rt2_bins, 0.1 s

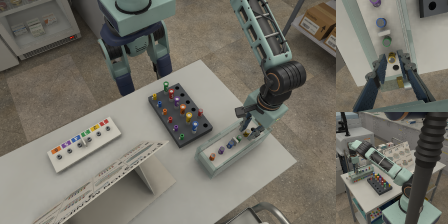R 694 61 90, -1 0 -100, -100 -2 1, 28. Base. Camera 839 -354 792, -43 28 -86, 54 84 0

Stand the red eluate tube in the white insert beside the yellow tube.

0 126 127 139 128 127 131 204 128 128 128
